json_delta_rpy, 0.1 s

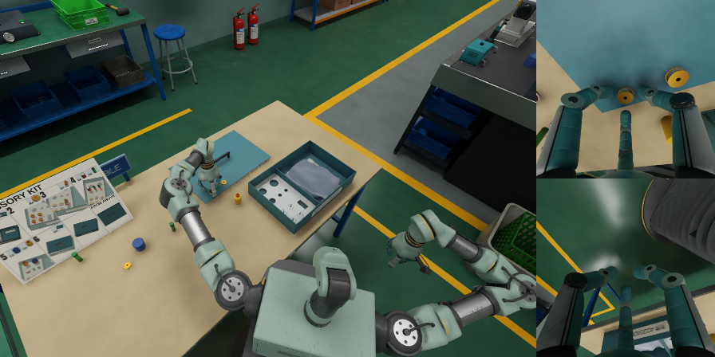R 330 -281 150, 0 0 -100, 1 100 0, 27, tips 0 -21 146, 19 11 147, -19 11 147. L 528 493 33, -11 -8 -99, 92 -39 -8, 41, tips 0 29 147, 25 -14 147, -25 -14 147. Base. Camera -182 113 1062, 63 11 -77, 23 -97 5

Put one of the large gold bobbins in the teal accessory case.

{"left": {"position": {"x": -0.4, "y": -0.2, "z": -1.0}, "grip": 0.30}}
